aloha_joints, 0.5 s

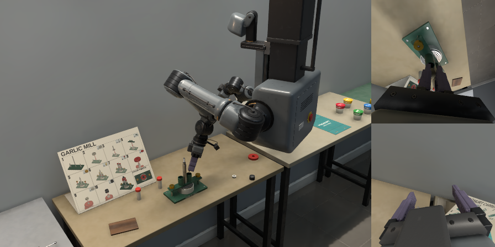R joints 20 49 -29 134 23 -100 3, 514 -337 1140, 71 -40 -58, -3 -84 54, 94. L joints 109 0 -132 113 -67 1 -132, 393 122 950, 14 35 -93, -55 80 22, 15. Torso joints 479. Base. Camera -520 1369 1919, 54 -72 -43, -81 -58 -4
[1.905, 0.007, -2.301, 1.973, -1.171, 0.015, -2.297, 0.16, 0.349, 0.851, -0.498, 2.332, 0.400, -1.743, 0.044, 1.00, 0.479, 0.000, 0.000, 0.000]

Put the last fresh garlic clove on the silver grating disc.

[1.885, -0.011, -2.317, 1.965, -1.171, -0.023, -2.275, 0.13, 0.348, 0.851, -0.497, 2.332, 0.401, -1.743, 0.042, 1.00, 0.479, 0.000, 0.000, 0.000]
